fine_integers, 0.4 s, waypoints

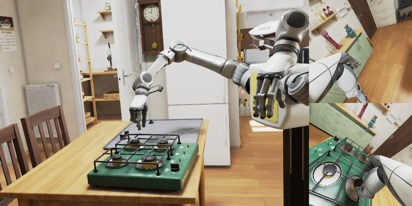R 683 -153 164, 0 1 -100, 61 79 1, 19, tips 15 26 135, 16 75 135, 7 47 80, -11 44 71. L 472 569 352, 0 -1 -100, -85 -53 0, 104, tips 9 10 133, 25 -112 135, 6 -113 135, -11 -113 131. Base. Camera 960 1299 539, -23 -96 -18, -97 25 -8
68310,-15261,16438,-10108,-29684,-138,1872,1452,2619,13453,1619,7544,13547,698,4679,8013,-1065,4367,7138,47183,56930,35232,27386,-15263,29,10370,877,993,13309,2488,-11246,13485,650,-11256,13531,-1136,-11318,13131,0,0,0

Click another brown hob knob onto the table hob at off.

70363,-30063,14901,-10510,-29556,-14,1952,1448,2617,13418,1601,7514,13544,689,4701,8012,-1067,4366,7148,47189,56892,35249,27394,-15264,9,10370,877,990,13309,2492,-11246,13485,652,-11255,13531,-1136,-11317,13131,-1,7,0
